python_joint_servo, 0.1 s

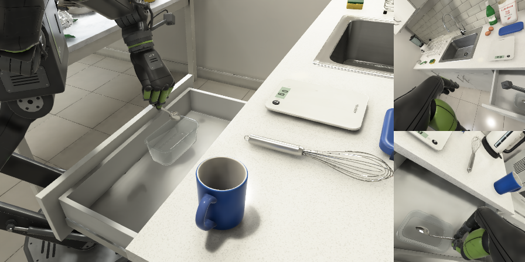R joints -25 135 27 137 97 -76 128, 325 -283 936, -17 15 -97, 45 -87 -21, 0, tips 16 38 124, 17 51 125, 6 45 63, -10 43 56, -22 42 51. L joints 140 5 -80 84 102 -102 82, 354 -72 1234, 0 0 -100, -100 0 0, 96, tips 15 12 123, 21 -106 124, 4 -106 125, -13 -107 122, -28 -104 102. Torso joints 337. Camera 256 -973 1354, 19 78 -59, 96 -26 -4
right.servo_j([-0.439, 2.355, 0.472, 2.388, 1.690, -1.331, 2.239])
right.gripper.move(0.000)
right.move_thumb(0.016, 0.038, 0.124)
right.move_index(0.017, 0.051, 0.125)
right.move_middle(0.006, 0.045, 0.063)
right.move_ring(-0.010, 0.043, 0.056)
right.move_little(-0.022, 0.042, 0.051)
left.servo_j([2.451, 0.081, -1.400, 1.467, 1.788, -1.780, 1.429])
left.gripper.move(0.096)
left.move_thumb(0.015, 0.012, 0.123)
left.move_index(0.021, -0.106, 0.124)
left.move_middle(0.004, -0.106, 0.125)
left.move_ring(-0.013, -0.107, 0.122)
left.move_little(-0.028, -0.104, 0.102)
torso.move(0.337)

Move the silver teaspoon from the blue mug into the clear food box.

right.servo_j([-0.517, 2.328, 0.504, 2.391, 1.629, -1.335, 2.289])
right.move_thumb(0.017, 0.048, 0.120)
right.move_index(0.018, 0.045, 0.123)
right.move_ring(-0.011, 0.042, 0.056)
right.move_little(-0.021, 0.041, 0.051)
left.servo_j([2.450, 0.080, -1.401, 1.467, 1.787, -1.779, 1.430])
